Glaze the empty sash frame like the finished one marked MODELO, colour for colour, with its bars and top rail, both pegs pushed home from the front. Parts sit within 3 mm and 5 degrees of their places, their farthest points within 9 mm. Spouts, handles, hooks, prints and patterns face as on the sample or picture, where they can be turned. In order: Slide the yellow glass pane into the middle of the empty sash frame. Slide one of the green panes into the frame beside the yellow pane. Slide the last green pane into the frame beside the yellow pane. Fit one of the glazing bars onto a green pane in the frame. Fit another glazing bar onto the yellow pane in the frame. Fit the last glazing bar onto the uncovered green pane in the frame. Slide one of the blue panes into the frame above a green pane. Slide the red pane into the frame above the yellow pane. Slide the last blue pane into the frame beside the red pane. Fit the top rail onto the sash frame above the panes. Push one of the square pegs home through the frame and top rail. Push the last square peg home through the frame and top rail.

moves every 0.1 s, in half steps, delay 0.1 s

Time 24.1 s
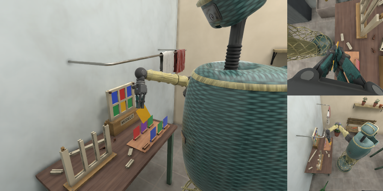C520 R487606487495591459439529574003e598589561

R411496438516500513500
R412504436512498518500
R412508436509496523500
R411506438504496527500
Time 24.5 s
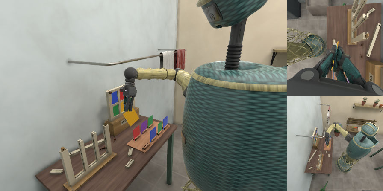C520 R467605473486594470436515576003e570572566

R410498440499494527500
R409488442495492528500
R407484443489492527500
R404484449488490525500
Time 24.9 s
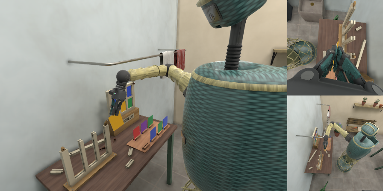C520 R447604460470590468431503573003e551561565

R401486459487488524500
R397494467488486518500
R395504475489484512500e431484482
R400512486491482508500
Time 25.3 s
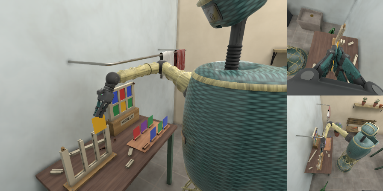C520 R423602450462581456423499564003e531553560

R411516494493484505500
R436512498497488502500
R461508500498492501500
R482504502
